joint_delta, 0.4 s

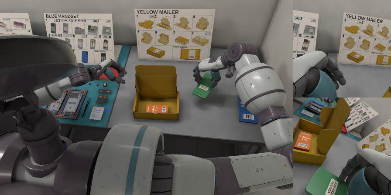R joints 50 55 -26 96 87 -74 -46, 675 -366 113, 0 -1 -100, 43 90 -1, 49, tips 21 25 153, 30 92 154, 6 96 155. L joints 63 50 -62 121 28 -52 96, 664 47 132, 11 -63 -77, -98 -18 0, 36, tips 22 -30 153, 30 -86 155, 6 -86 155. Torso joints 496. Base. Camera -82 -286 986, 58 18 -79, 16 -98 -10

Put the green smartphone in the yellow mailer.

R439539521572488553585451t504538490i500475494m500478495 L502494499500497491500501t500500500i500499500m500500500 B500501501
